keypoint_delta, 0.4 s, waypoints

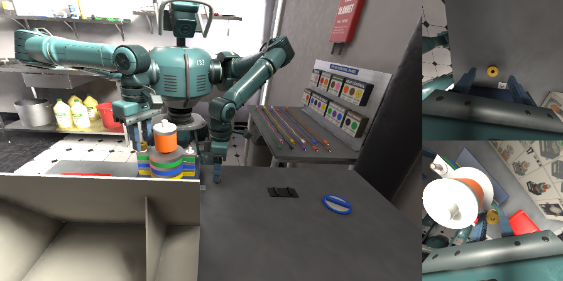R -173 259 481, 0 100 0, -51 0 -86, 26. L 39 387 547, 0 100 0, -8 0 -100, 70. Base. Camera 1253, 2 45 89, 100 -5 0

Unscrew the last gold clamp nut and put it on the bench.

R500500500468499479532500521 L553458470393472462388476541 B500500500
